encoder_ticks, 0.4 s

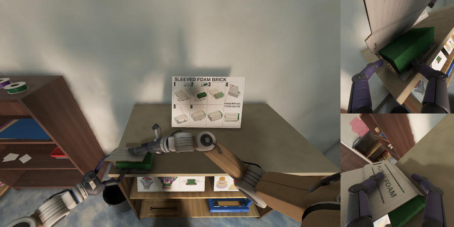R joints 26 15 -27 100 -47 -34 165, 488 -24 73, 55 69 -47, 47 -72 -51, 63, tips 0 -39 146, 0 41 146. L joints 18 26 -34 85 -29 9 95, 469 67 26, 53 -83 -17, -83 -45 -34, 66, tips 0 41 146, 0 -41 147. Torso joints 486. Base. Camera 102 -31 549, 73 -29 -62, -36 -93 0
2339,2217,1739,3181,1518,1661,3921,63,0,-39,146,0,41,146,2252,2349,1657,3020,1721,2152,3124,66,0,41,146,0,-41,147,486,0,0,2048

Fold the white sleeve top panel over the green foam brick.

2329,2204,1747,3190,1510,1639,3921,69,0,-44,146,0,41,146,2252,2349,1652,3015,1722,2148,3113,71,0,47,146,0,-39,147,487,0,0,2048
